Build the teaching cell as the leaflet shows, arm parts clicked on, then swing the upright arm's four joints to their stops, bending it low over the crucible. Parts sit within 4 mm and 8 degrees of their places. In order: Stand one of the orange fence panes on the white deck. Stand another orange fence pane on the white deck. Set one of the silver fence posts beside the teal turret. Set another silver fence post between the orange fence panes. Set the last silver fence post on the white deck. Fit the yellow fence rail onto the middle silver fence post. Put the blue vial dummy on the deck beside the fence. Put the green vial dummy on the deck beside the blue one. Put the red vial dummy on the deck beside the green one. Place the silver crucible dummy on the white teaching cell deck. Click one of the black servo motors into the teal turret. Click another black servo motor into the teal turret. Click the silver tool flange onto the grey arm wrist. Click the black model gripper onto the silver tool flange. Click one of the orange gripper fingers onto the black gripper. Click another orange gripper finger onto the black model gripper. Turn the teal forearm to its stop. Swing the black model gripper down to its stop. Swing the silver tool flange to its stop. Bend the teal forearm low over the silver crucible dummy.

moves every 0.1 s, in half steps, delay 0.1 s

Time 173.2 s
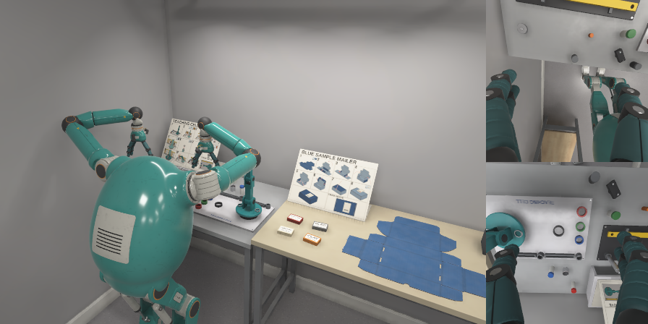C523 R459681654500600500410500543126t500425646i512574647m488574647e516652615 L368674677499600501591501458126t500575645i512426647m488426647e303621641

hold
R500490500 L500492500e501488496
R498472499503500500500e494478495 L500474497501500498500e502456484
R498452499504500498500e489460489 L500452497504500498500e506418469
R500440497e485446483 L500442497e513396460
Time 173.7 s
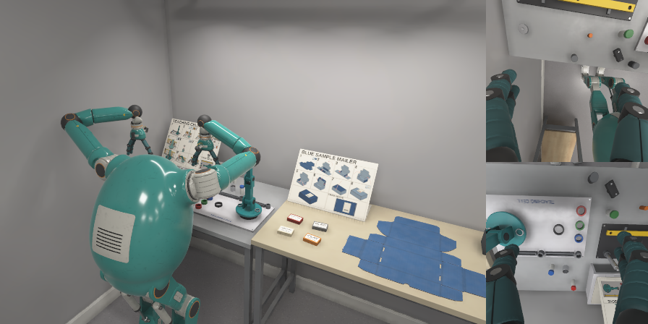C523 R459677654500600501410499543126t500425646i512574647m488574647e515650615 L368670677500600502591500458126t500575645i512426647m488426647e303618640

R500442497e485446481 L500444497e521394460
R500456500500500500500e484454478 L501456498e525400464
R500470503e484462475 L502468501e533404467
R500490503497500500500e482474471 L502486504497500500500e540414475
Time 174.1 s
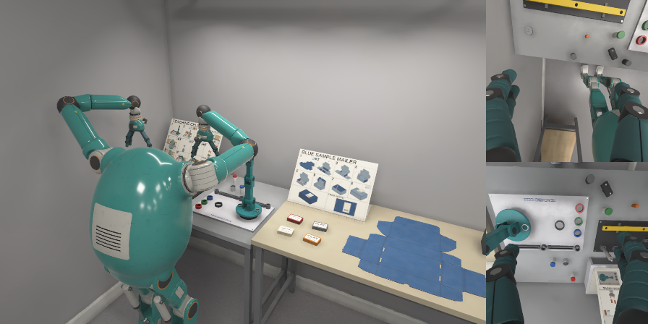C523 R459665654501600502410500543126t500425646i512574647m488574647e512638611 L368659677500600503591501458126t500575645i512426647m488426647e307596631

R502508501496500502500e488498483 L502504504496500502500e531452493
R502512501 L500510503497500500500e513488503
hold
hold
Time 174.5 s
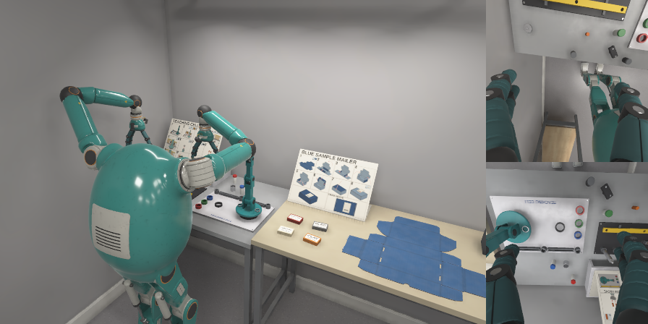C523 R459667654500600499410500543126t500425646i512574647m488574647e509637607 L368659677499600500591501458126t500575645i512426647m488426647e314584629

hold
R506478492500500500500e508478496 L507482498t500494500i500506500m500506500
R514460488e519454489 L514466498t500488500i500512500m500512500
R519442482e523434480 L518456496t500488500i500512500m500512500
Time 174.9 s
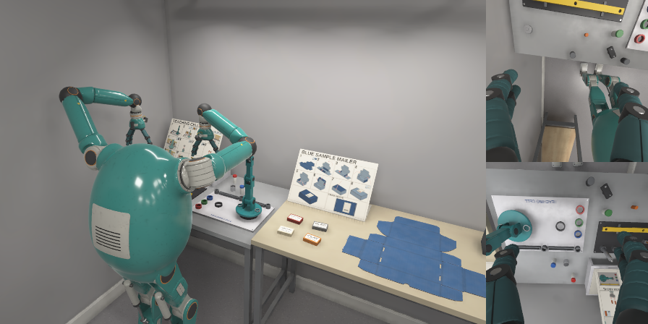C523 R461662653500600500410500543126t500425646i512574647m488574647e511632606 L369655677500600501591501458120t500569646i512432647m488432647e314583628

R524432476e525422474 L516452495t500490500i500511500m500511500e511490496
R528416471e527406462 L518448496t500493500i500511500m500511500e507494501
R533408467e524398453 L518450496t500495500i500511500m500511500e510496503
R542406459e525398438 L515456497t500495500i500511500m500511500e509496502
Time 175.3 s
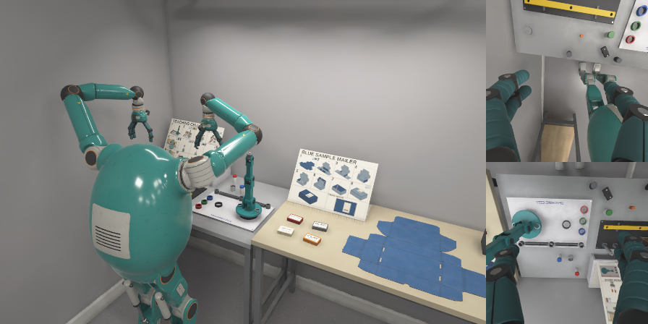C523 R467644647500600500410500543126t500425646i512574647m488574647e517612598 L373645677500600501591501458095t500558646i512446647m488446647e316582628

R551420451e532412426 L511468499t500494500i500511500m500511500e505500506
R565446439e541430411 L508476499t500493500i500511500m500511500e505500504
R574472431e548446398 L507480498t500492500i500511500m500511500e506496499
R579490424e551470395 L506486499t500491500i500512500m500512500e506496499
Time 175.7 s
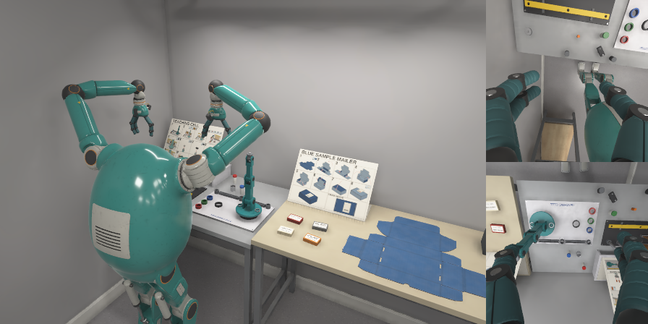C523 R480633635500600500410500543126t500425646i512574647m488574647e526597580 L375639676500600501591501458075t500551646i512459647m488459647e317581628

R580496423e548494403 Lt500491500i500512500m500512500
R579498424e545510406 Lt500491500i500511500m500511500
R579500424e541518405 Lt500491500i500506500m500506500
R582500424e533518402 Lt500489500i500505500m500505500
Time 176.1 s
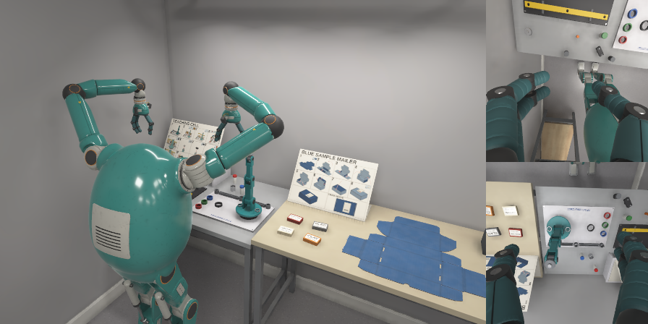C523 R497632618500600501410500543126t500425646i512574647m488574647e536598558 L375638676500600501591500458052t500540646i512471647m488471647e318581628

R582500424e524516400 Lt500488500
R579500424 Lt500496499i500505499m500505499
R579500424 Lt500487496i500511497m500511497
R580500426499500502500 Lt500496499i500502499m500502499
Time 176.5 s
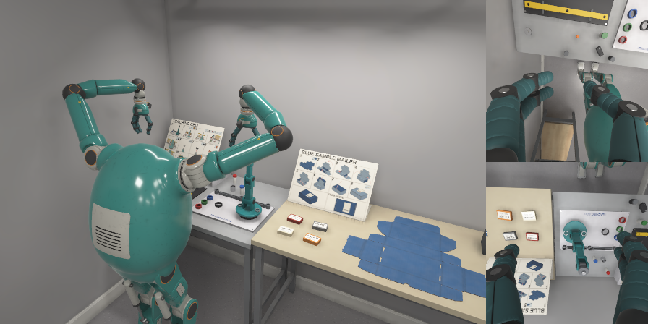C523 R513632604500600501410500543126t500425646i512574647m488574647e539601542 L376638676500600501591500458039t500531646i512475647m488475647e318581628

R578500426 Li500497501m500497501
R570500433 Lt500502502
R563500442 Li500496501m500496501
R549500457
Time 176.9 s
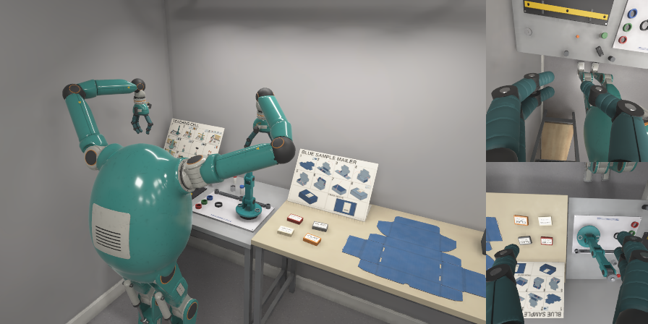C523 R529632589499600500409499543126t500425646i512574647m488574647e539605523 L376638676500600501591500458035t500527645i512475647m488475647e318581628

R536500467 L500500500
R527500475
R520500480
R511500489
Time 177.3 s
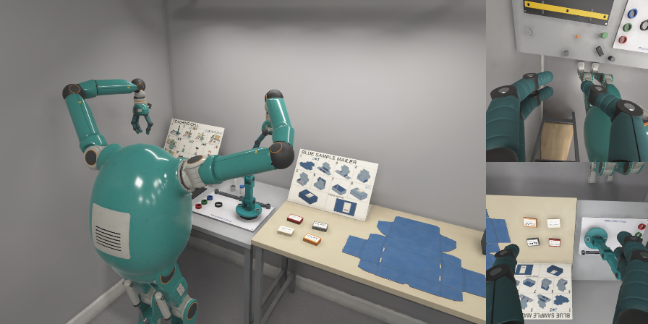C523 R537632581499600500410499543126t500425646i512574647m488574647e537606514 L376638676500600501591501458037t500527646i512474647m488474647e318581628

hold
hold
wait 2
B501499500
B506495497
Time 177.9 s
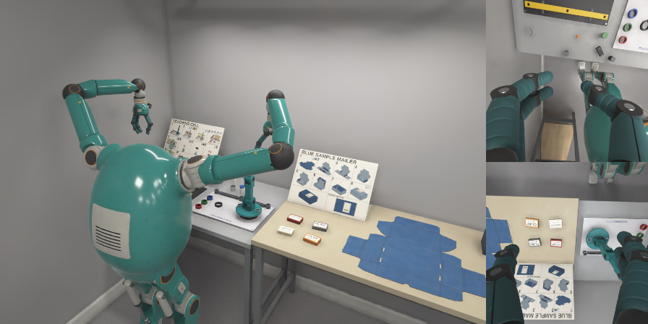C523 R537632581499600500410500543126t500425646i512574647m488574647e537606513 L376638676500600501591501458037t500527646i512474647m488474647e318581628

R502500501 B517488493
B528480488
B537473484
B541470483
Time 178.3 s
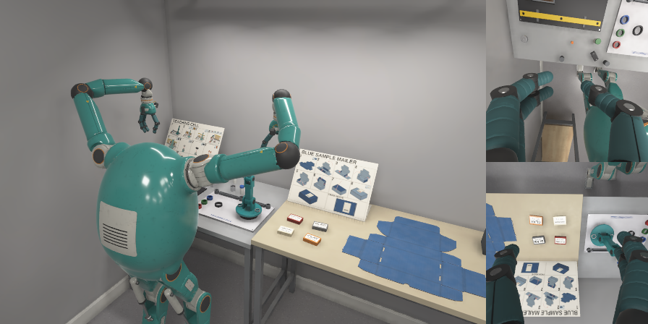C523 R549632583500600500411500546126t500425646i512574647m488574647e547606515 L391638683500600501589500455037t500527646i512474647m488474647e332581638

B541470483
B537473484
B529479487
B518488493
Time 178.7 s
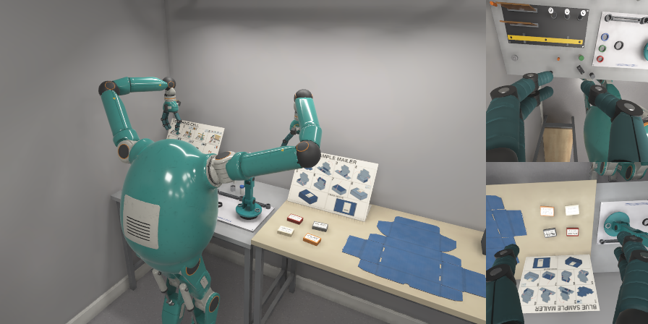C523 R569632586499600500413499550126t500425646i512574647m488574647e562606518 L415638694499600501587501451037t500527646i512474647m488474647e353581650

hold
hold
hold
hold
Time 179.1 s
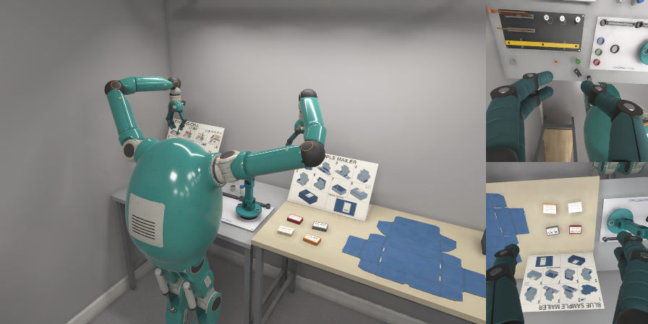C523 R570632586499600500413500550126t500425646i512574647m488574647e564606519 L416638694500600501587501450037t500527646i512474647m488474647e355581652

hold
hold
hold
hold
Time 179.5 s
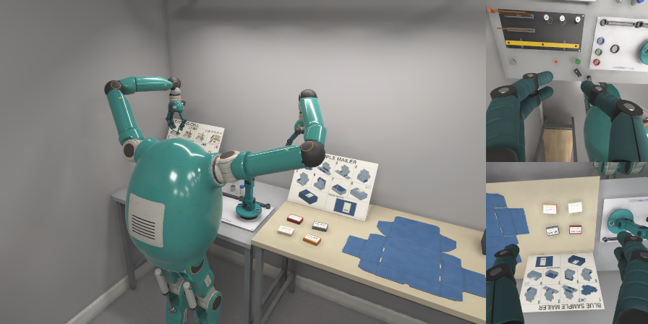C523 R570632586499600500413500550126t500425646i512574647m488574647e564606519 L416638694500600501587501450037t500527646i512474647m488474647e355581652

hold
hold
hold
L497500500500498500500
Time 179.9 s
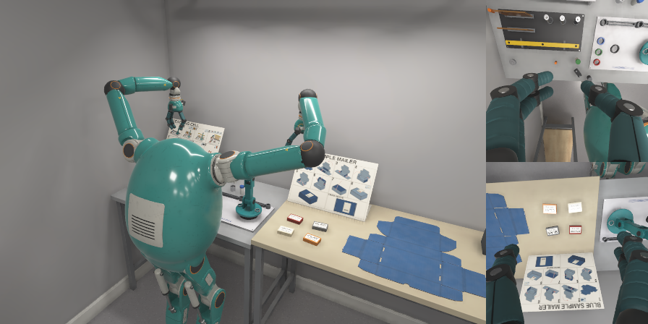C523 R570632586499600500413500550126t500425646i512574647m488574647e564606519 L417638694500600501587501450037t500527646i512474647m488474647e355581652

L492498504500496500500
L485498506503492500500
L481496508504486501500e487500490
L474496510504482501500e485498486
